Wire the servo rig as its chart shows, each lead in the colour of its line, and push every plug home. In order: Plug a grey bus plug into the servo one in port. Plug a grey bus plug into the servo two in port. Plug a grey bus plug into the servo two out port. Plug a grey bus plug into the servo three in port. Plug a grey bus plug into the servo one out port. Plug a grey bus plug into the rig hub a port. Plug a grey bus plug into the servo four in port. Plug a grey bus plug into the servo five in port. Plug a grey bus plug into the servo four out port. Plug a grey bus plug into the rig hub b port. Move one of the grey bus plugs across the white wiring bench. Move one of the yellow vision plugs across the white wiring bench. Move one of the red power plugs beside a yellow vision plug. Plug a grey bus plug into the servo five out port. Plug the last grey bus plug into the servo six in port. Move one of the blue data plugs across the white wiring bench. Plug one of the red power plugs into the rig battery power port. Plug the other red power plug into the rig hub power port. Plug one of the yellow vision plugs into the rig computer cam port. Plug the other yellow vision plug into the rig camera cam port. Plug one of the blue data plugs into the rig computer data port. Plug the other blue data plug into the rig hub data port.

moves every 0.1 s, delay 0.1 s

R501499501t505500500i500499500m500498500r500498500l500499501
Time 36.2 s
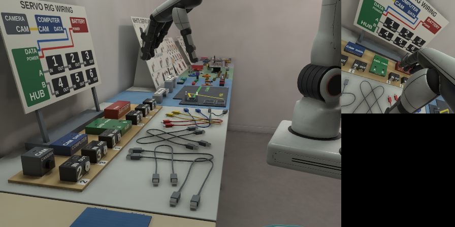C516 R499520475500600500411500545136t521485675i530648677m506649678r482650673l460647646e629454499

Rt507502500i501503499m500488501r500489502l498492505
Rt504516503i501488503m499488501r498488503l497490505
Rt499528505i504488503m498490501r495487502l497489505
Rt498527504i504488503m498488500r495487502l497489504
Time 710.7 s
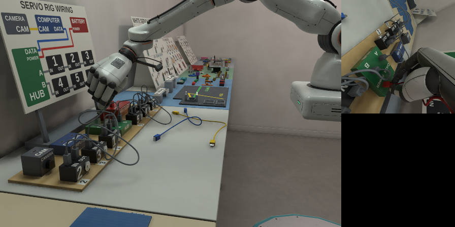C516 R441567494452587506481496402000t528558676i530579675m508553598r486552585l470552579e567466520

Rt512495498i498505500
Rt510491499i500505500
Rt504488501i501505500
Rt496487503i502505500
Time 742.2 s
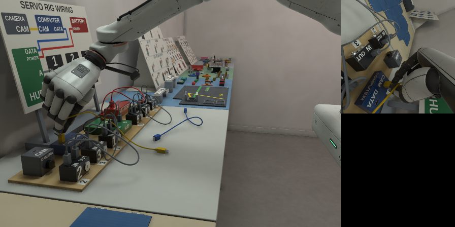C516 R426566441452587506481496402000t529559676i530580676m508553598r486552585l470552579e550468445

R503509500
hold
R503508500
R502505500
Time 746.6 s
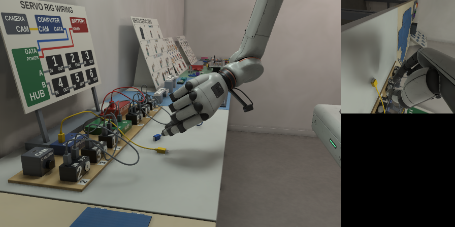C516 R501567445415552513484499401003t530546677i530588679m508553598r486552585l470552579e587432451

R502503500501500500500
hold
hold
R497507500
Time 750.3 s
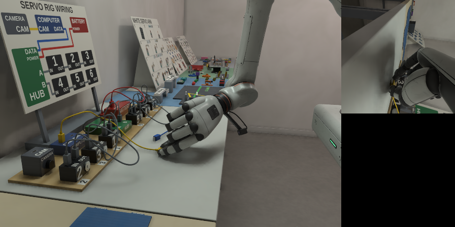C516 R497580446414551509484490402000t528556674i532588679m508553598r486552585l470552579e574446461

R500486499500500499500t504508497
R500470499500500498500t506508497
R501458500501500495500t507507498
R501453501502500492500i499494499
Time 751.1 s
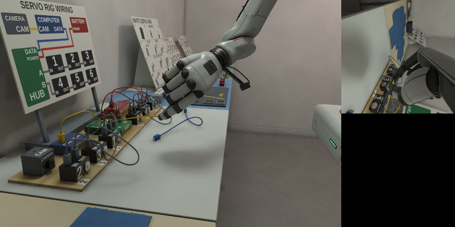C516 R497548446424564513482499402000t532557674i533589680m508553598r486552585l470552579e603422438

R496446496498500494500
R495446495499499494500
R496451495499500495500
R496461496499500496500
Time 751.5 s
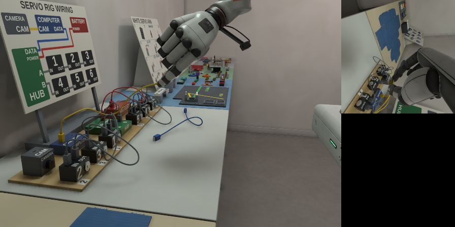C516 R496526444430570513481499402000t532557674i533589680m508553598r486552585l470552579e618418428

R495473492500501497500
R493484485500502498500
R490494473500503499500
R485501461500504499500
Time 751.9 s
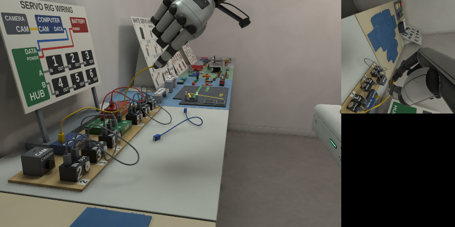C516 R493518437434573515478500402000t532557674i533589680m508553598r486552585l470552579e622418425

R482504452499505500500
R482504449499505500500
R483503450499505501500
R482503450499505501500
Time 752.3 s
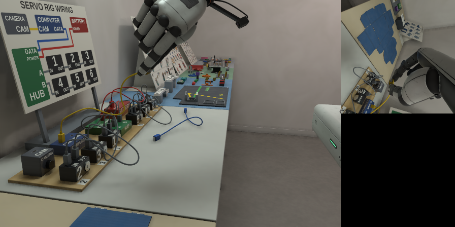C516 R485520416436574520470500405000t532557674i533589680m508553598r486552585l470552579e621418424

R483504454499504501500
R486504462499503501500
R490505474496503502500
R492506487493503504500
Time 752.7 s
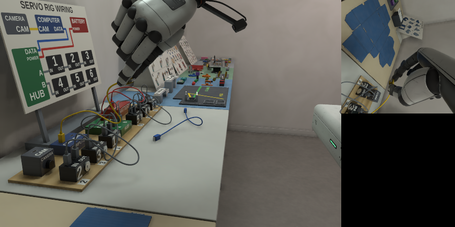C516 R479522399438575524463498407000t532557674i533589680m508553598r486552585l470552579e616418422

R493508496491504505500
R493508499491505506500
R493510498493506506500
R492510497495507506500
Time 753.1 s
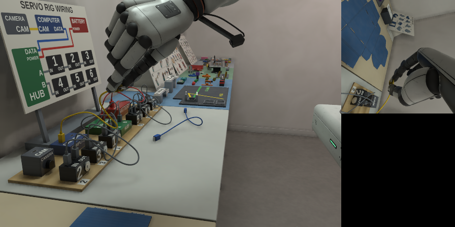C516 R475526397435573520456484412000t532557674i533589680m508553598r486552585l470552579e611419422

R492510496497507506500
R493510496498508505500
R493510496500509505500
R492509494502509505500
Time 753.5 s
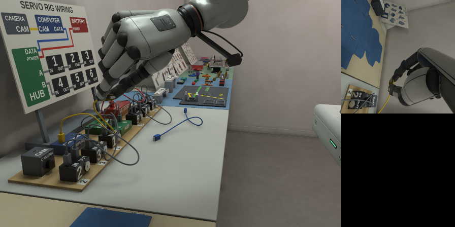C516 R471530395432569526446478418000t532557674i533589680m508553598r486552585l470552579e605420420

R492509494503509504500
R491509494504510502500
R491510494505510501500
R490510493505511500500
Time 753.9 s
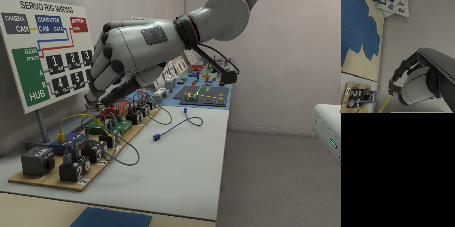C516 R467535393435566539436480426000t532557674i533589680m508553598r486552585l470552579e599423415

R490508493505511499500
R490508493506511497500
R489508494505512496500
R489509494504512495500
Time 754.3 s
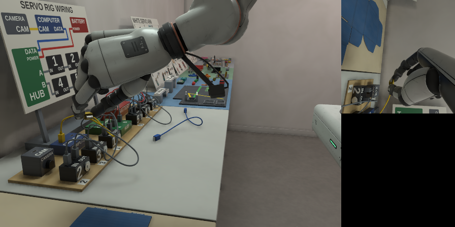C516 R463538391445565552424487436000t532557674i533589680m508553598r486552585l470552579e593425410

R489508494503511493500
R490508495501510492500
R491511499500509494500
R491517504500508496500
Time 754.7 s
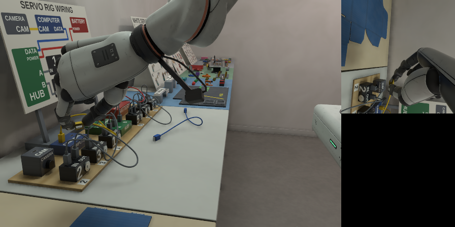C516 R458544389463569563413499451000t532557674i533589680m508553598r486552585l470552579e583432402

R489528513500508498500
R487538520500509500500
R487543521500509501500
R488540519500508501500
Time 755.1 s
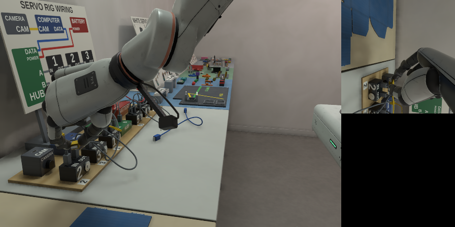C516 R453559396474570567407501463000t532557674i533589680m508553598r486552585l470552579e571442399

R493532512500505501500
R498521505
R500512502
R501507502
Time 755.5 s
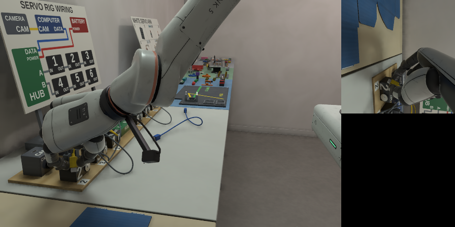C516 R451570399477569568405501468000t531557674i533589679m508553598r486552585l470552579e565449397

hold
hold
hold
R501503502t502506498i500495499
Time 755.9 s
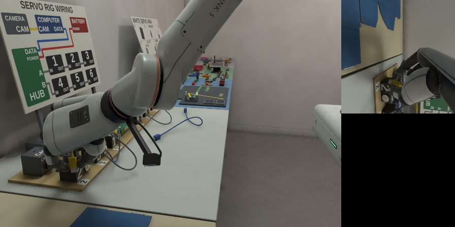C516 R451570399477569568405500468000t531557674i533589679m508553598r486552585l470552579e565449397

hold
Rt503506498
hold
hold
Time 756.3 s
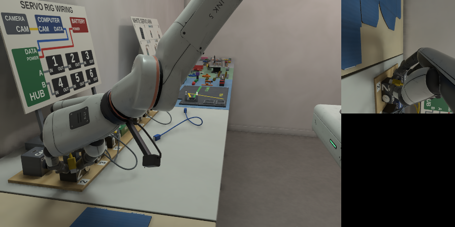C516 R451571399477569568405500468000t532558674i534590680m508553598r486552585l470552579e564449397

hold
hold
hold
hold
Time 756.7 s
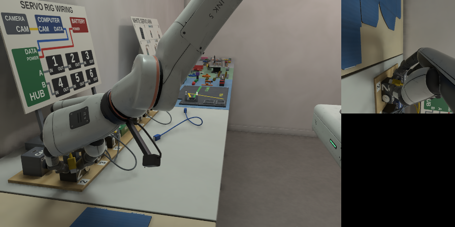C516 R451571399477569568405500467000t532558674i534590680m508553598r486552585l470552579e564449397

hold
R505499494
R510497487
R516498487501499501500
R520500492501497501500
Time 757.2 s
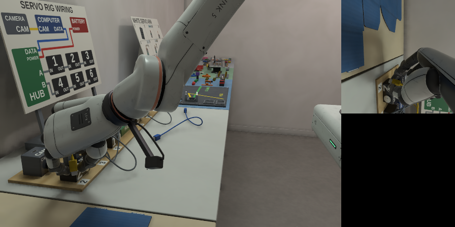C516 R453571396477570568405500467000t533558674i534590680m508553598r486552585l470552579e565449396

R525503495502496501500
R526505496502497501500
R522509497501498500500
R517513498501498499500
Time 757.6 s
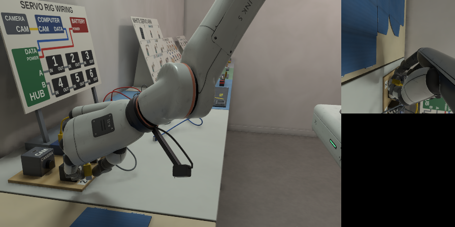C516 R462572393472567568407499463000t533558674i534590680m508553598r486552585l470552579e569446394

R510515500
R505514501500500500500
R503508501
R502502501
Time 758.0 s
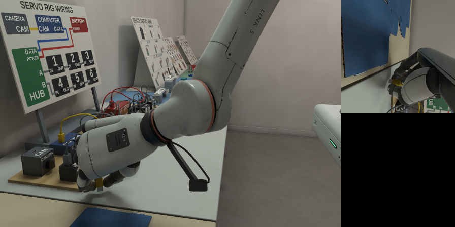C516 R467579392471567568408500461000t533558674i534590680m508553598r486552585l470552579e568448392

hold
hold
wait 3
R501498501
hold
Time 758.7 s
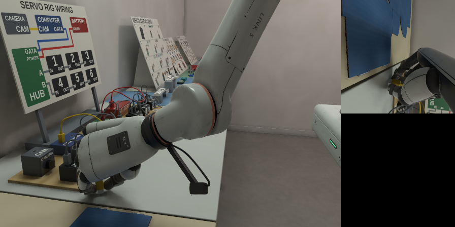C516 R467579392471567568408500461000t533558674i534590680m508553598r486552585l470552579e568448392

R502499501
hold
R501499501
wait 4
R501501501
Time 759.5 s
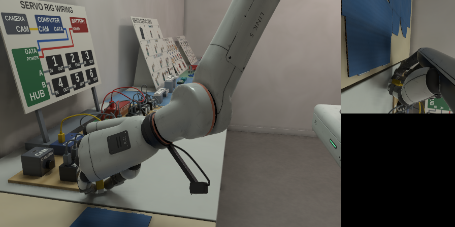C516 R467579392471567568408500461000t533558674i534590680m508553598r486552585l470552579e568447392

R501502501
R501502501
R501499501t499506498
hold
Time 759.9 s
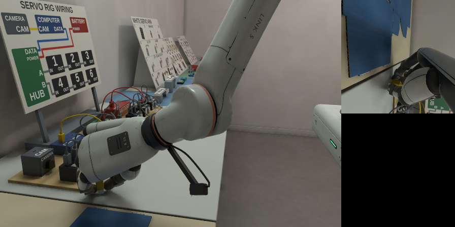C516 R467579392471567568408499461000t532557674i534590680m508553598r486552585l470552579e568448392

Rt498506498
hold
Ri499495499
Rt501506498
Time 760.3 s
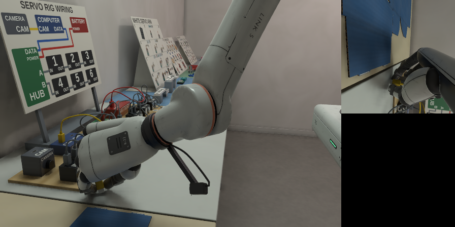C516 R467579392471567568408500461000t530558674i534590680m508553598r486552585l470552579e568448392

Rt499483504i498506500
Rt499475505
Rt500475505i497506500
Rt500493501i497501499
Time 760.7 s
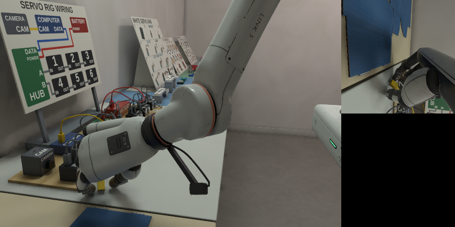C516 R467579392471567568408500461017t529536679i531595680m508553598r486552585l470552579e568448392

Rt500507499i498498499
Rt500511498i500496499
Rt500508499
Rt500504499i500498499
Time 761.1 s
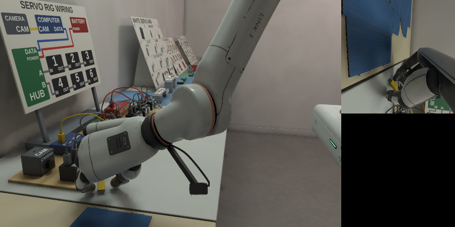C516 R467579392471567568408500461009t530543678i530593679m508553598r486552585l470552579e568448392

hold
hold
R500499501500503500500
R499500501500507500500
R498500500501509500500
